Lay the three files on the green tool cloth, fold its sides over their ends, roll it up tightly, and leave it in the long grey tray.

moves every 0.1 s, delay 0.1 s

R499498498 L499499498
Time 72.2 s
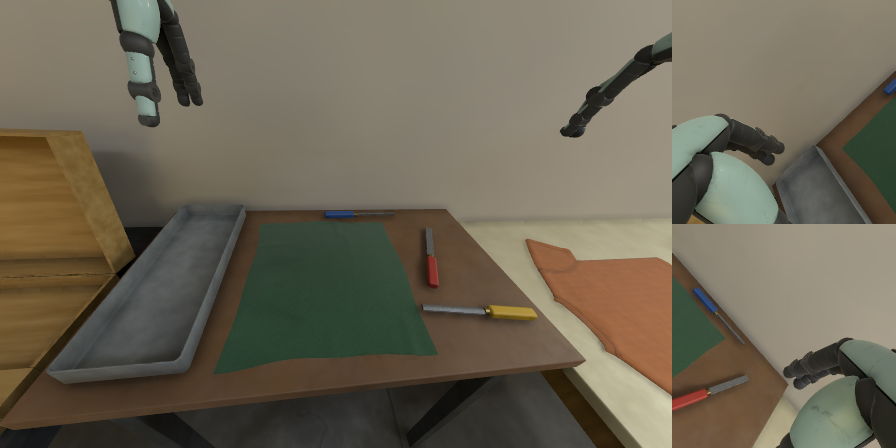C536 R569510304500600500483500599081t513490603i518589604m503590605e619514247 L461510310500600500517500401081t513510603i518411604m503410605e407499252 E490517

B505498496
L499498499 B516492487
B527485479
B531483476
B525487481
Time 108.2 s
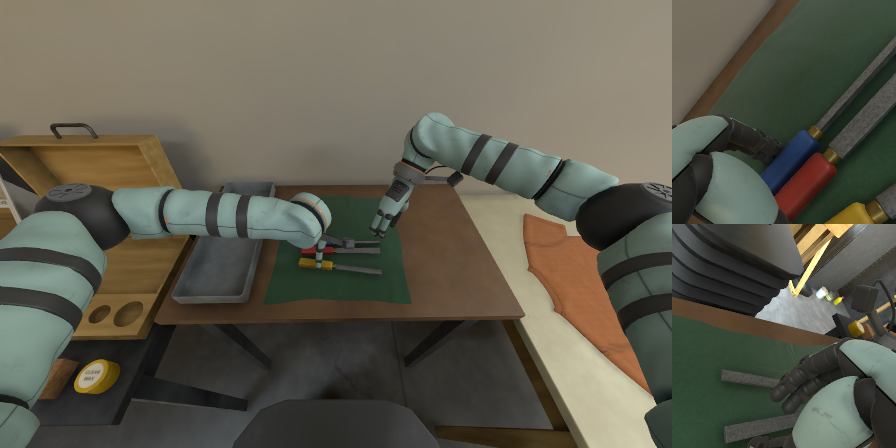C549 R530597334500600500422500437030t512518604i518561605m503561605e593551296 L490615329499600491497491400081t513511603i518412605m503411605e416555300 E500539

R507499511500518500500 L500501495507500500500t500498501i500502501m500502500
R507498511500518500500 L499500498504500500500t500493501i500501500m500508500
R506498511500518500500 Lt500489501m500512500
R507499511501518500500 Lt500488501m500512500
R507499511501518500500 L500498500501500500500t500488500m500503500
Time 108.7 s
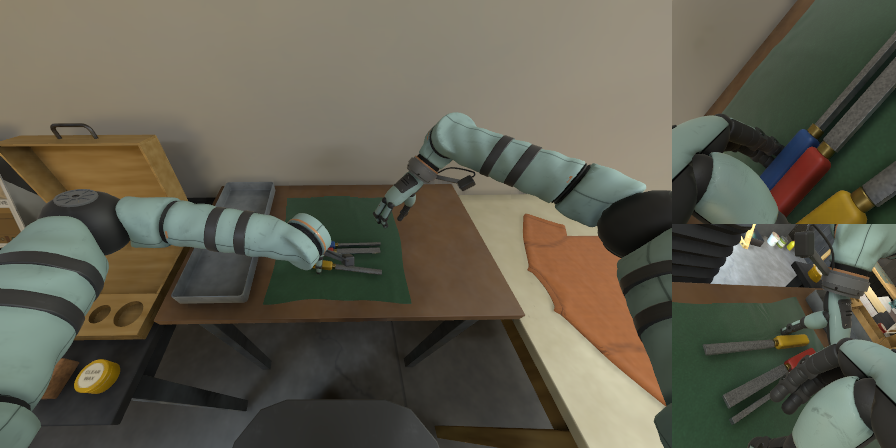C549 R533597340500600500407500464030t512518604i518561605m503561605e597551293 L489616329499600499497499400076t513504604i517414605m503418605e415556300 E500539

R507498511500518500500 Lt500497500i500506501m500501500
R507498510500517500500 L500499500t500494500i500511501m500502500
R507498510501517500500e506495496 L500499501t500490500i500514501m500506500
R506498511501518500500 L500498501t500490500
R506499511500518500500 Lt500490500i500507500m500506500
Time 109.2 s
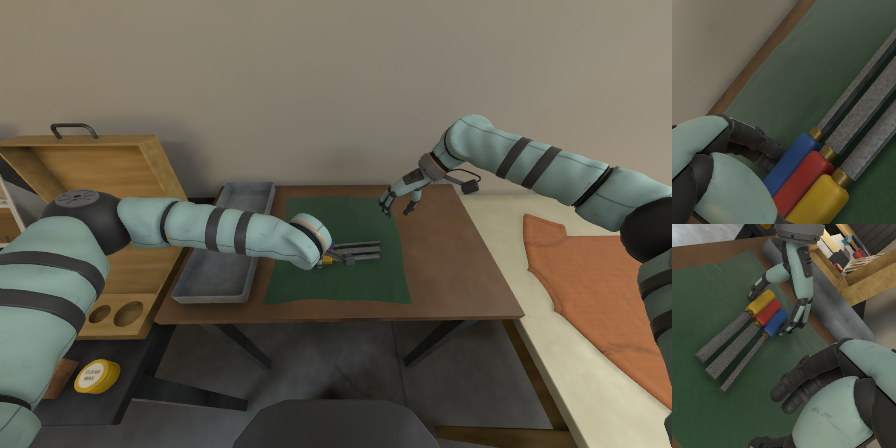C549 R537597347500600500400500498030t512518604i518561605m503561605e602550290 L489616329499600500497500400057t513493605i517423606m503424605e416557300 E500539

R506499511500518500500 L500498500i500507500
R506499511501518500500
R505500511501518500500 L500498500t501489499
R503501512500518500500 Li500505500
R502501512500518500500
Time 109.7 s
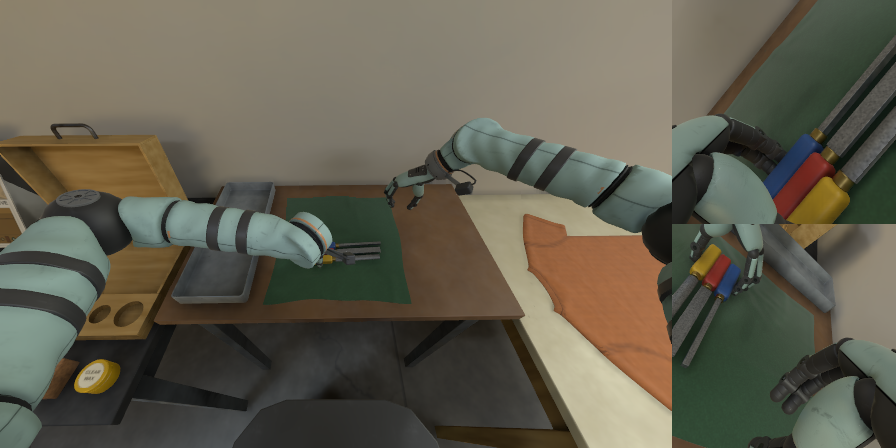C549 R541598355500600500407500537030t512518604i518561605m503561605e604547288 L490616330499600500497500400056t513494605i518425606m503426606e416557300 E500539

R501501512501518499500 Lm500504499
R501502512501517499500 L499498499i500506500
R502502512500518500500
R502501512500518500500e494493504
R501501512501517500500e493492505
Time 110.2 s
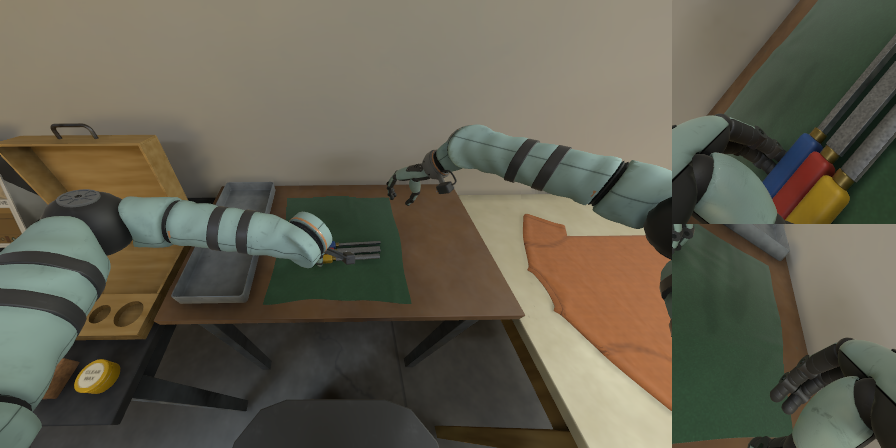C549 R542599362500600499423500564030t512518604i518561605m503561605e603545289 L490616330499600500497500400056t513493605i518424605m503426605e416557300 E500539

R501501511501516500500 Le500497501
R501500508501512500500
R501499504500508500500
R500499501500504499500
hold
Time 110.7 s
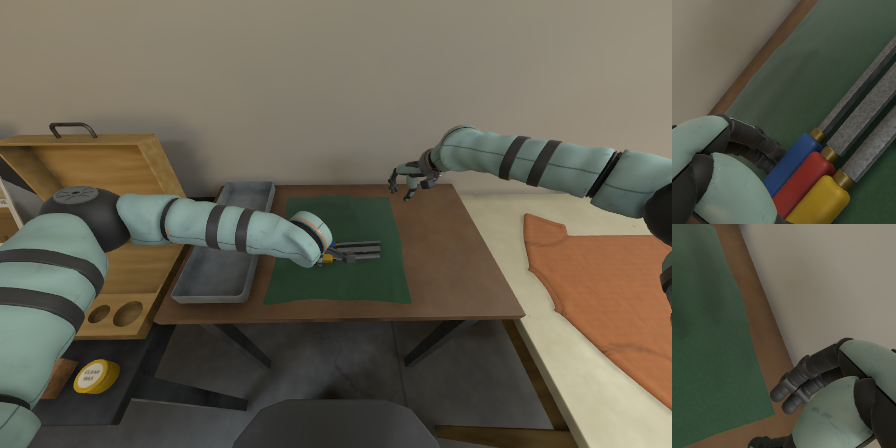C549 R543600367500600500442500582030t512518604i518561605m503561605e600542291 L490616330499600500497500400056t513493605i518424605m503426605e416555300 E500539

hold
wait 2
L499498499
R499498498 L498498498
hold
R499498498
